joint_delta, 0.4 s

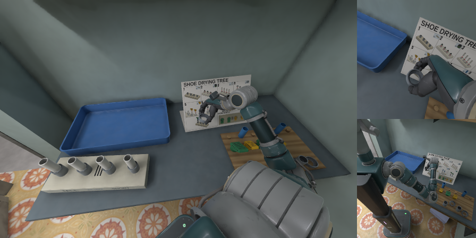R joints -21 43 44 122 61 -83 28, 384 -415 1003, 9 35 -93, 91 -41 -6, 51, tips 15 14 124, 24 79 125, 6 81 125, -10 43 56, -22 42 51. Torso joints 756. Base. Head -37 48. Camera 114 -53 1476, 53 -40 -75, -60 -80 0

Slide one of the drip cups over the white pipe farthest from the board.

R626558297537473521593485t501515498i499492499m500493499r500499500l501500500
